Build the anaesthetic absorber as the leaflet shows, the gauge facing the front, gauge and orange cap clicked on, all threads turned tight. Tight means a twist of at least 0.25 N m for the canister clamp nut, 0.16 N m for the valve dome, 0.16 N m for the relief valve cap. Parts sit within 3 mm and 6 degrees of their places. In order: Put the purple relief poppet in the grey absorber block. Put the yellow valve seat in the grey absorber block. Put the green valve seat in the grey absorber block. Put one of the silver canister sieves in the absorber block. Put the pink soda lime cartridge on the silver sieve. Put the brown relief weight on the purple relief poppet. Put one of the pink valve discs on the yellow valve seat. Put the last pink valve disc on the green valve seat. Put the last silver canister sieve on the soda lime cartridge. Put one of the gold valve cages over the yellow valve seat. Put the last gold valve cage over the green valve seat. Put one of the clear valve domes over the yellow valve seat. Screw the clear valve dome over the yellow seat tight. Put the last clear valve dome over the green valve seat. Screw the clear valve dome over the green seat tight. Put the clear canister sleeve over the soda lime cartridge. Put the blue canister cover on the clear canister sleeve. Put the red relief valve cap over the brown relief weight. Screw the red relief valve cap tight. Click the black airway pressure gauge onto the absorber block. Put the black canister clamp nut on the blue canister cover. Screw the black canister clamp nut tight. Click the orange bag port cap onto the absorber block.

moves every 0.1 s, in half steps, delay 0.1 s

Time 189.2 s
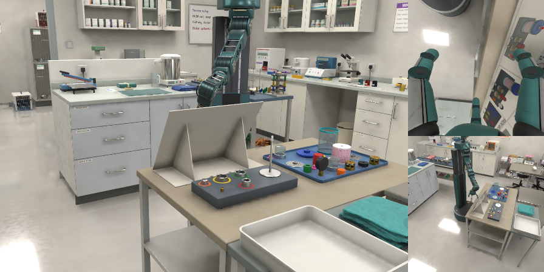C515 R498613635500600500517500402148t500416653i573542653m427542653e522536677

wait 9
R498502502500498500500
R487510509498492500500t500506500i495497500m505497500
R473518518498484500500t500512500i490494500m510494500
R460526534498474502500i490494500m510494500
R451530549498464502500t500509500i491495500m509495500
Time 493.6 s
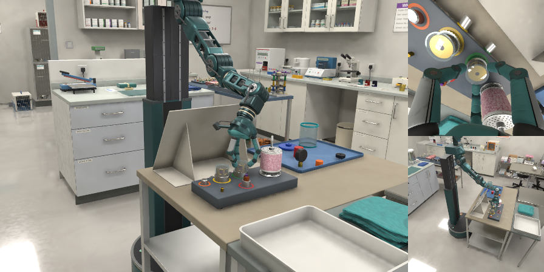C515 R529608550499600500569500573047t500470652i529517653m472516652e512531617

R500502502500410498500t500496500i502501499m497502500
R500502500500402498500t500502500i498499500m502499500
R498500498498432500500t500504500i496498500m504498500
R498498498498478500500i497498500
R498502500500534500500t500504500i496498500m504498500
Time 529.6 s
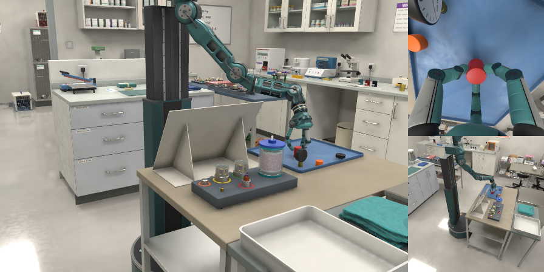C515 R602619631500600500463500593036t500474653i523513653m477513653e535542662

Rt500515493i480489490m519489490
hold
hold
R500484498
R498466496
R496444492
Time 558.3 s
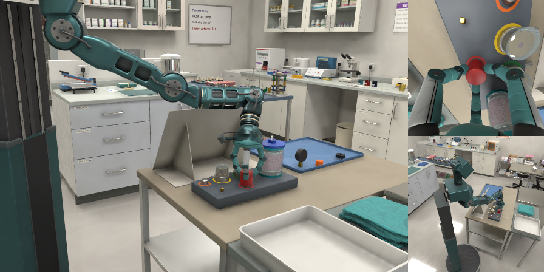C515 R532610528500600500522500598034t500475653i522513652m478513652e471541535

Rt500503499i496498499m504497499
Rt500499500i501500500m499500500
R500500500500476500500
R500500500500442500500t500498500i501501500m498501500
R500500500500420500500t500498500i501501500m498501500
R498500500500406500500t500496500i503502500m497502500
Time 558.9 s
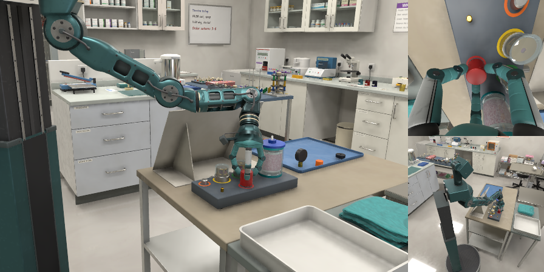C515 R532610528500600500502500600038t500473653i524514653m477513653e467548535

R498502500500394500500
R498502500500388500500
R500500498500388500500
R500500498500386498500
R500500498500394498500t500504500i497498500m503498500
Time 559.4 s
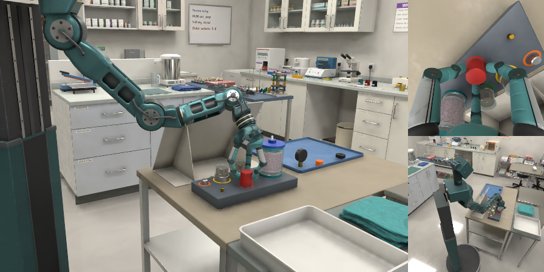C515 R531610528499600500420499560045t500469653i527516653m474515653e454564531

R500500498500434498500t500506500i492495500m505497500
R500500498500484500500i494496500
R500500500500542502500t500506500i495497500m505497500
R500500500500588502500t500502499i498499499m503498499
R500502502500608500500t500505498i494496497m507496497
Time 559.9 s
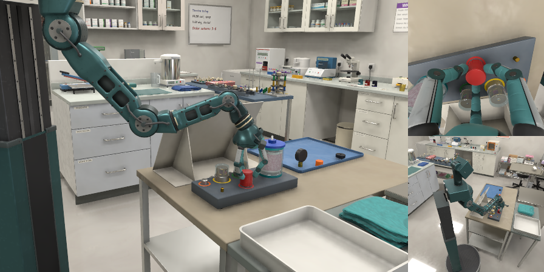C515 R532610527500600500404500526036t500474653i522513653m476514653e451567528

R500502502500612500500t500508497i489494495m511494495
R500500500500614500500t500510496i487493494m513493494
R500500500498612500500
R502500500498602502500
R502498500498590502500
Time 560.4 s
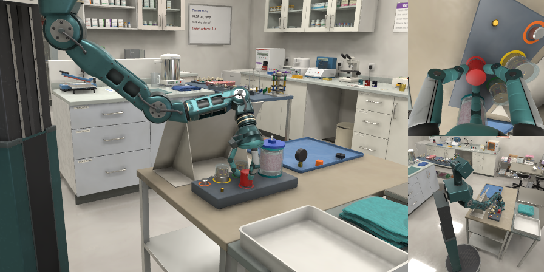C515 R531610527500600501471499596033t500475652i521512652m478513653e461556534

R502498500500572500500t500505498i493496497m507496497
R502498500500540500500t500501500i499499500m501499500
R502498500500502500500t500499500i501500500m499501500
R502498500500460500500t500499500i501501500m498501500
R500500500502430500500t500498500m498501500
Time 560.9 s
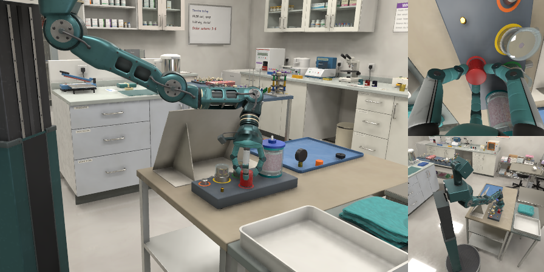C515 R532610528501600500519500598036t500474653i523513653m477513653e470542535

R498502500502412502500t500498499i501501499m497502500
R498502500500400500500t500496499i502501499m497502500
R500500500500390500500
R498500498500388500500t500498500i502501500
R498500498500388498500
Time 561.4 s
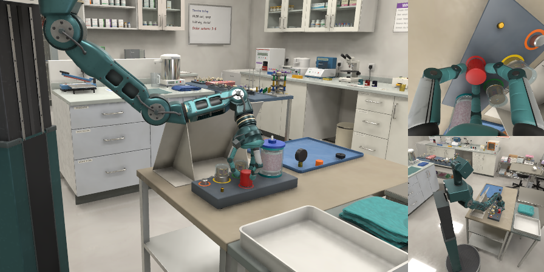C515 R532610528499600501442499581043t500470652i525515652m474515653e457561533

R498500498500386498500
R500500498500412498500t500504500i496497500m505497499
R502500498500456500500t500510500i491495500m509495500
R500502500500514500500t500502500i497498499m504498499
R500500500500568500500t500504498i493496497m507496497
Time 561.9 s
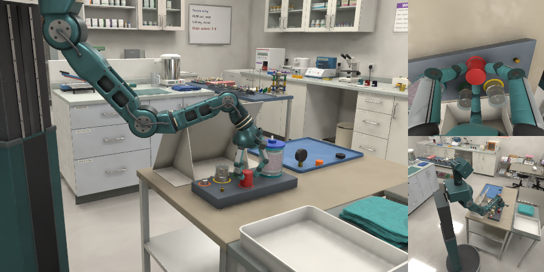C515 R531610528500600500401500514037t500473652i523513652m476514652e450568527

R500500500500602502500t500506497i490494495m512493494
R502500500500612500500t500508497i491495496m511494495
R502498500498614500500m510494496
R502498500498614500500
R502498500498606500500
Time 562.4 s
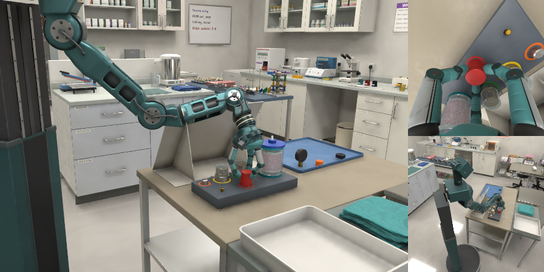C515 R531610528500600501444499583034t500474652i521512652m478513652e457561533

R502498498500594500500
R502498498500584500500t500506498i492495497m509495497
R500498498500558500500t500503499i496498499m504498499
Rt500499500i499500500m499500500
R502498498502482500500t500499500i501500500
